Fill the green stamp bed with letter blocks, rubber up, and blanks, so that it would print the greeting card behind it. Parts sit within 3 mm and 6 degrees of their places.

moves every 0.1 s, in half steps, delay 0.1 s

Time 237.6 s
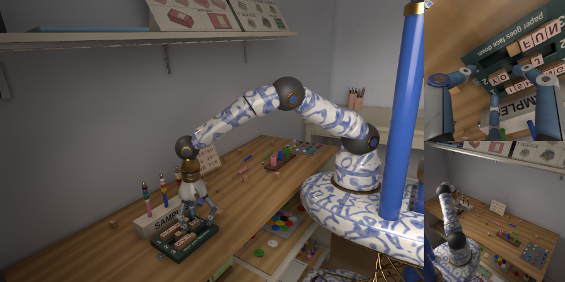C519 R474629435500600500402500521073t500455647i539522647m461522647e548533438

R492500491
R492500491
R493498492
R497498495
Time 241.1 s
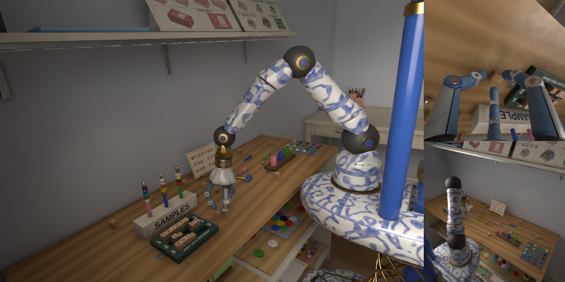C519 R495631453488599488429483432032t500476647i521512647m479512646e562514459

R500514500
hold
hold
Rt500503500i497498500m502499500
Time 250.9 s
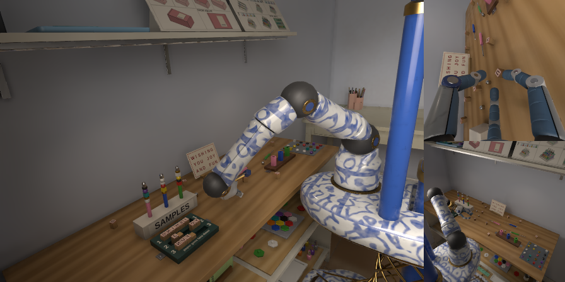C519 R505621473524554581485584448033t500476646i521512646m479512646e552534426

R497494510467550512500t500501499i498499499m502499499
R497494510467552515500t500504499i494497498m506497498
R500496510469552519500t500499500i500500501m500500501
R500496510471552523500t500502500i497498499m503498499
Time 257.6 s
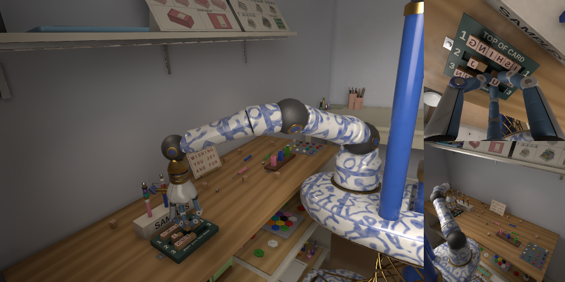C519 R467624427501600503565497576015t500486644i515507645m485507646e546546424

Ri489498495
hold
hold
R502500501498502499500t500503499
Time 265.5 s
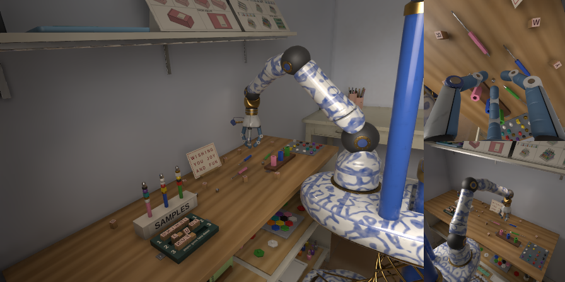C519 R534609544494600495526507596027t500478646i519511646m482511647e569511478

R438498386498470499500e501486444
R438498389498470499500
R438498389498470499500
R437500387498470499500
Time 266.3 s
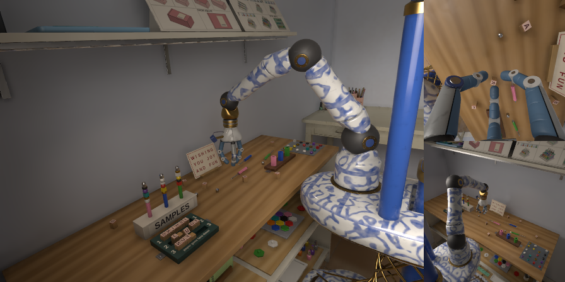C519 R508609497499600493483507598027t500478646i519511646m482511647e568509459

R438504389500470500500
R437504387498470499500e473526457
R438504386498470499500e470530455
R438504386500470500500
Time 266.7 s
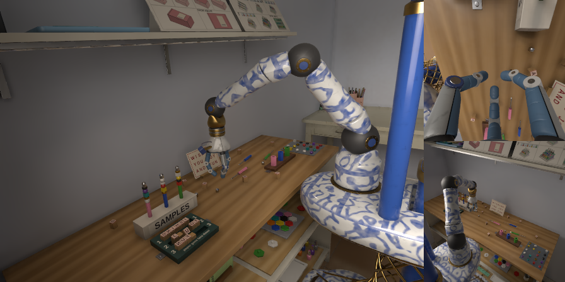C519 R494610473501600493462507592027t500478646i519511646m482511647e562514450

R438506389500470500500
R438508389500470500500
R438512389500470500500
R438514389499470502500
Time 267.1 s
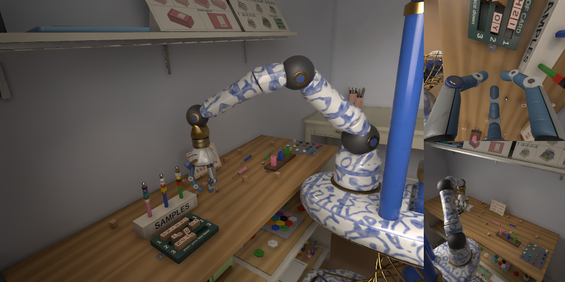C519 R481611450504600495443507582027t500478646i519511646m482511647e554524442

R439520391499470502500
R445524399500472500500
R459526423500478500500
R475522454499486502500
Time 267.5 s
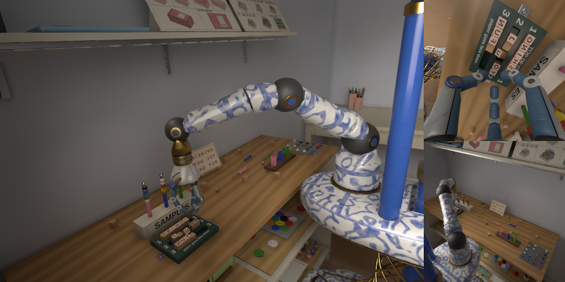C519 R469616428506600496428507569027t500478646i519511646m482511647e545539436

R488512483
R495502496499498502500
hold
hold
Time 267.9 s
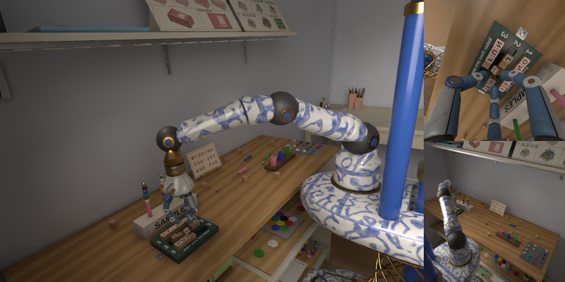C519 R467618424505600496424507565027t500478646i519511646m482511647e544542435

hold
hold
R500500500
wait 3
R501506498500502500500
R503516497500504500500
R501524496500506500500
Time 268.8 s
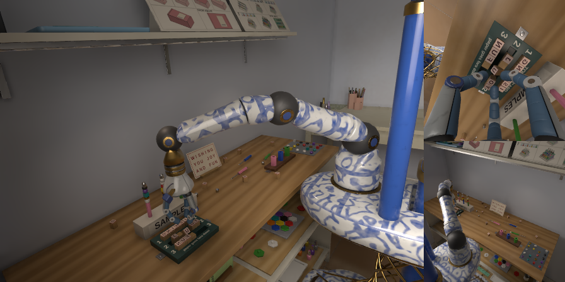C519 R467619424505600496425507566027t500478646i519511646m482511647e544542435

R501528496500506500500
R501526496
R503520497
R501516498
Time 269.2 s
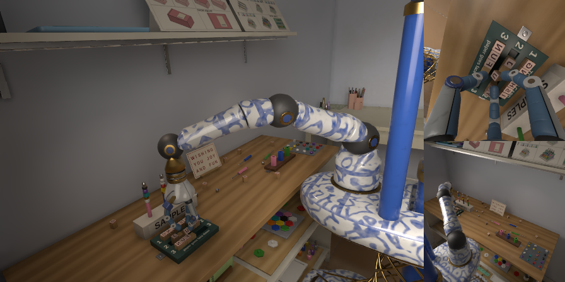C519 R467624423505600496427507568027t500478646i519511646m482511647e543544434

R501514498
R500510500
R500508500
hold
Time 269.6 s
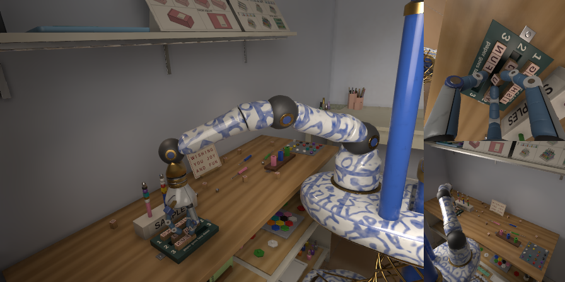C519 R467627423505600495427507568027t500478646i519511646m482511647e543545434

hold
Rt500502501i499499501m503498500
Rt500508501i494496501m505497500
Rt500510500i491495501
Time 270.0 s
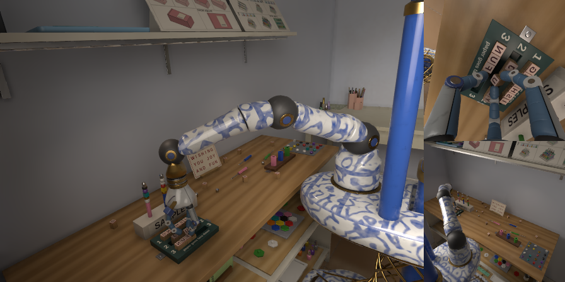C519 R467627423505600495427507568025t500479647i518510646m483510647e543545434

Rt500506499i496497500m505497499
Ri498499499m504498498
Rt500503498i495497496m509496496
Rt500506496i490495494m513494493
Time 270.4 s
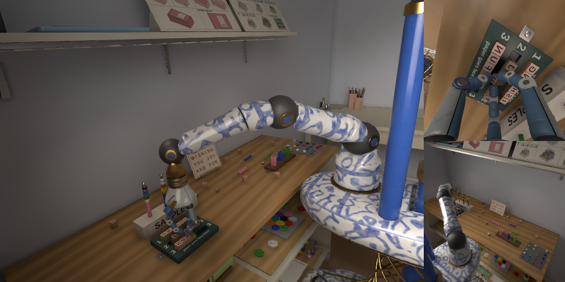C519 R467627423505600495427507568015t500487646i514507647m484508647e543545434

Rt500507496i489495494m513494493
Rt500504498
hold
Rm512497495
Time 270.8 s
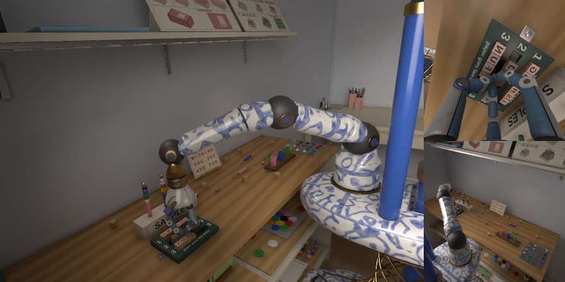C519 R467627423505600496427507568009t500493643i514505645m485505646e543545434

hold
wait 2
R501492498
R502482501498502499500
R508464509500506500500
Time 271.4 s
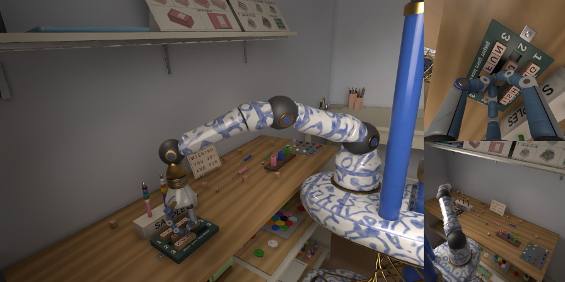C519 R467626423505600495427507568009t500493643i514504645m485504646e543544434

R515450523500512500500
R537450550500526500500e536432506
R554462580498540499500
R569476596497548497500
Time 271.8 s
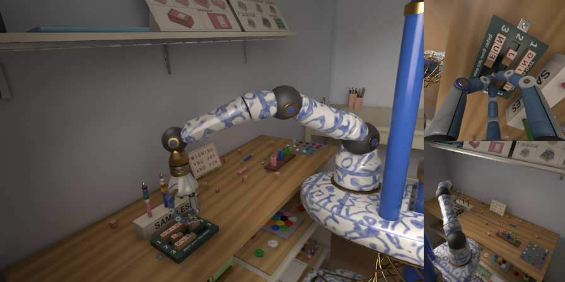C519 R472618430504600494437507577009t500493643i514504645m485504646e550531436

R571490600494548495500
R559498586485540490500
R543502568476530488500
R530504549470522486500
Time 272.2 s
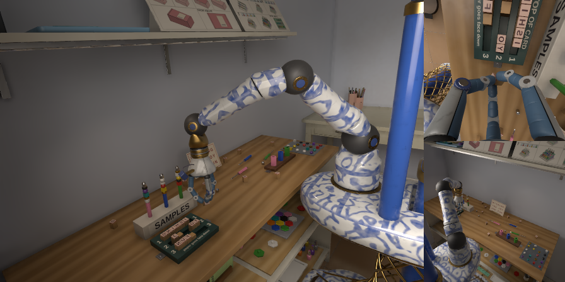C519 R486615448505599485464516592009t500493643i514504645m485504646e556520446

R522504536467516486500
R519506531465512490500
R519506531463512491500
R518508532463514491500i489499495
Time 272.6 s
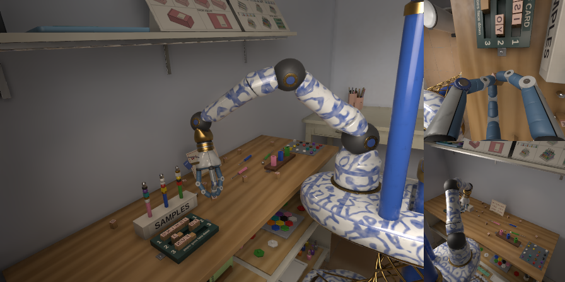C519 R491616455509591461477540589009t500493643i514504645m485504646e553522458

R519510531463512491500
R519512531463512491500
R517512529462512493500e483530553
R517514529464514494500
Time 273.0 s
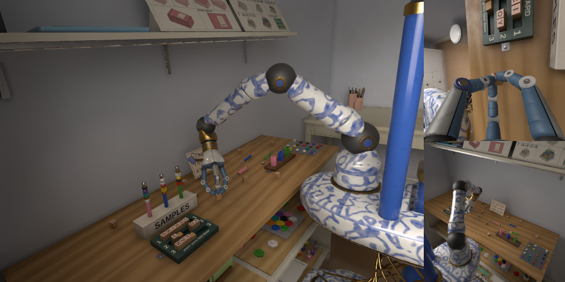C519 R495618460510577437488563577009t500493643i514504645m485504646e550527470

R517518527463514496500
R517522524463514496500
R514526521464512497500
R510532513471510497500
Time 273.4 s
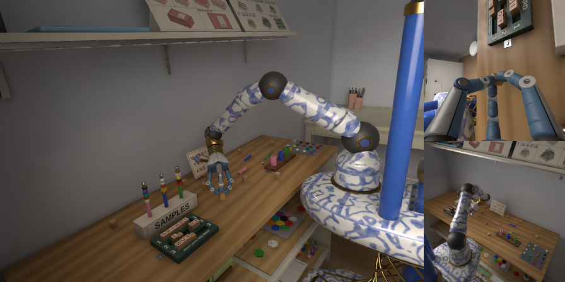C519 R498621465505558419497582558009t500493643i514504645m485504646e547535482

R507536508480508499500
R502530504487504500500
R502520501
R500510500
